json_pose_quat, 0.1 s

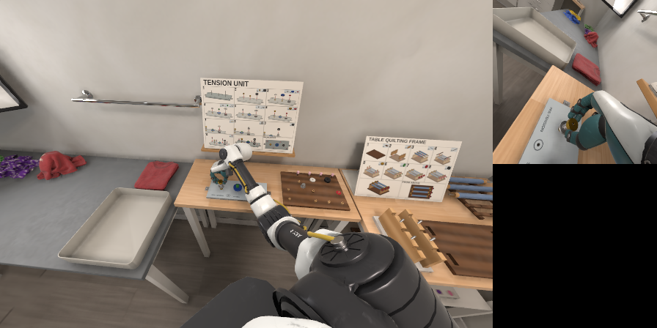R 579 -282 870, 0 0 -100, 78 63 1, 20, tips 15 28 125, 24 63 126, 6 64 125, -9 40 66, -21 39 60. Base. Head -37 41. Camera 70 -55 1483, 59 -45 -67, -60 -80 1
{"arm": {"position": [0.579, -0.282, 0.870], "rotation": [0.002, 0.433, 0.901, 0.002], "gripper": 0.020, "thumb": [0.015, 0.028, 0.125], "index": [0.024, 0.063, 0.126], "middle": [0.006, 0.064, 0.125], "ring": [-0.009, 0.040, 0.066], "little": [-0.021, 0.039, 0.060]}, "base": [0.000, 0.000, 0.000], "head": [-0.642, 0.719]}

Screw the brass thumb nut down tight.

{"arm": {"position": [0.579, -0.283, 0.869], "rotation": [0.000, 0.433, 0.901, 0.002], "gripper": 0.005, "thumb": [0.015, 0.031, 0.124], "index": [0.024, 0.060, 0.125], "middle": [0.006, 0.060, 0.125], "little": [-0.021, 0.039, 0.059]}}
